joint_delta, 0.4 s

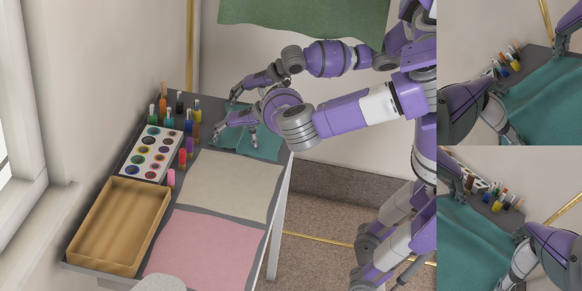R joints 32 33 -29 95 16 -57 31, 516 -219 16, 6 0 -100, 100 2 6, 96, tips 14 -11 123, 21 106 124, 4 107 125, -13 107 122. L joints 78 13 -101 81 20 -66 93, 514 -35 16, 6 0 -100, -100 0 -6, 96, tips 15 11 123, 21 -106 124, 4 -107 125, -13 -107 122. Torso joints 495. Base. Camera 205 1520 1281, 18 -76 -63, -96 -26 4

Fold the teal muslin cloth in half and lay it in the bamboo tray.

R457512512545474503525500t502501501i500500500m500500500r500499500 L487512496545470465528500t500503499i500499500m500500500r500500500 B500500500
